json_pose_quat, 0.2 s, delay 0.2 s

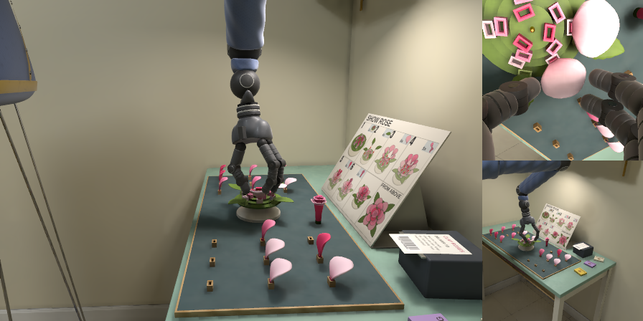R 708 -168 914, 3 -25 -97, 65 -73 21, 48, tips 0 -36 176, 15 38 178, -15 32 177. Base. Camera 435 -926 1174, 28 93 -23, 96 -29 -2
{"arm": {"position": [0.708, -0.168, 0.914], "rotation": [0.124, 0.930, 0.346, -0.030], "gripper": 0.048, "thumb": [0.000, -0.036, 0.176], "index": [0.015, 0.038, 0.178], "middle": [-0.015, 0.032, 0.177]}, "base": [0.000, 0.000, 0.000]}

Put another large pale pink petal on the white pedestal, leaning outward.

{"arm": {"position": [0.713, -0.197, 0.944], "rotation": [0.113, 0.983, 0.131, -0.055], "gripper": 0.050, "thumb": [0.000, -0.037, 0.176], "index": [0.015, 0.036, 0.178], "middle": [-0.015, 0.035, 0.178]}}
